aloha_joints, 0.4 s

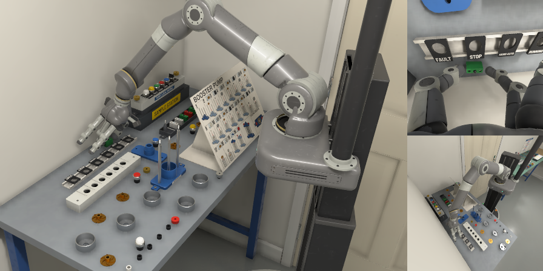R joints 22 59 6 84 -4 22 -93, 737 -196 895, 32 -1 -95, 38 92 12, 44, tips 0 -35 176, 30 125 157, 0 32 178, -30 125 157. Torso joints 893. Base. Camera 139 1292 1903, 13 -84 -53, -98 -19 6
[0.389, 1.025, 0.106, 1.473, -0.076, 0.389, -1.622, 0.29, 0.000, -0.035, 0.176, 0.030, 0.125, 0.157, 0.000, 0.032, 0.178, -0.030, 0.125, 0.157, 0.893, 0.000, 0.000, 0.000]

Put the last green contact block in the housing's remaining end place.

[0.388, 1.027, 0.106, 1.471, -0.075, 0.386, -1.621, 0.22, 0.000, -0.029, 0.176, 0.030, 0.125, 0.157, 0.000, 0.027, 0.178, -0.030, 0.125, 0.157, 0.893, 0.000, 0.000, 0.000]
